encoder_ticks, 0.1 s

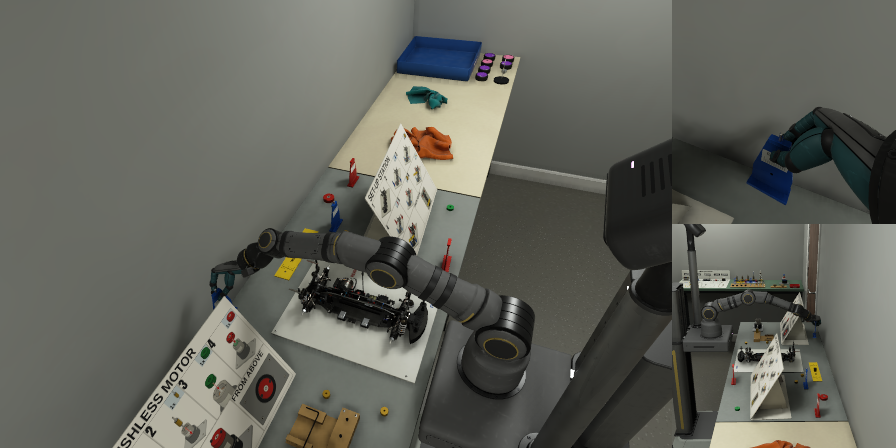R joints 1 61 -6 48 61 35 -28, 739 73 174, 14 57 -81, 99 -8 11, 0, tips 13 32 104, 16 44 105, 4 43 105. Torso joints 583. Base. Camera 135 583 1066, 32 -66 -68, -92 -39 -6
2062,2747,1984,2598,2737,2445,1734,0,13,32,104,16,44,105,4,43,105,583,0,0,2048

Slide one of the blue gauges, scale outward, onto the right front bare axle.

2050,2717,1951,2569,2701,2490,1808,0,13,47,98,16,33,100,4,38,102,583,0,0,2048
